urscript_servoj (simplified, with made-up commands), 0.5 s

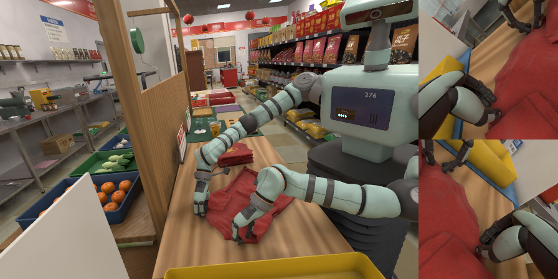R joints 61 32 -44 55 84 -59 -2, 651 -152 833, 0 0 -100, 76 64 0, 4, tips 15 31 104, 18 48 105, 4 47 105. L joints 58 14 -48 72 43 -85 78, 594 6 834, 1 0 -100, -100 7 -1, 12, tips 13 -27 104, 18 -51 106, 3 -52 105. Torso joints 255. Base. Camera 840 373 1333, -39 -84 -37, -89 45 -10
right: servoj([1.0586, 0.5512, -0.7719, 0.9583, 1.4733, -1.0372, -0.0369])
right: rq_move(241)
right: set_thumb([0.015, 0.031, 0.104])
right: set_index([0.018, 0.048, 0.105])
right: set_middle([0.004, 0.047, 0.105])
left: servoj([1.0172, 0.2529, -0.8420, 1.2482, 0.7490, -1.4816, 1.3566])
left: rq_move(217)
left: set_thumb([0.013, -0.027, 0.104])
left: set_index([0.018, -0.051, 0.106])
left: set_middle([0.003, -0.052, 0.105])
set_torso([0.255])
set_base([0.000, 0.000, 0.0000])

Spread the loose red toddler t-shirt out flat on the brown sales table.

right: servoj([1.0807, 0.5224, -0.7683, 0.8973, 1.4782, -1.0273, -0.0716])
right: rq_move(240)
right: set_thumb([0.013, 0.030, 0.104])
right: set_index([0.018, 0.049, 0.105])
right: set_middle([0.004, 0.047, 0.104])
left: servoj([1.0282, 0.2514, -0.8409, 1.2157, 0.7487, -1.4555, 1.3350])
left: rq_move(214)
left: set_thumb([0.012, -0.027, 0.105])
left: set_index([0.018, -0.053, 0.106])
set_base([0.000, 0.000, 0.0003])
